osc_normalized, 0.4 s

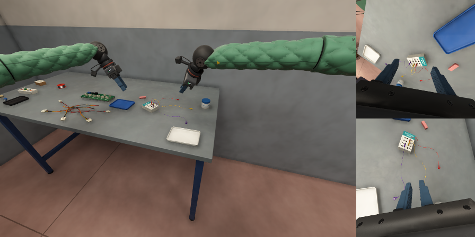R 827 83 176, 36 43 -83, 93 -8 37, 18. L 851 416 156, -3 -47 -88, 90 37 -23, 74. Camera 151 15 477, 80 11 -58, 13 -99 0

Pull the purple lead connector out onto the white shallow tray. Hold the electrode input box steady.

[-0.033, 0.383, -0.216, 0.303, 0.020, -0.692, 0.68, 0.184, -0.153, -0.203, -0.216, -0.130, -0.530, -0.35]
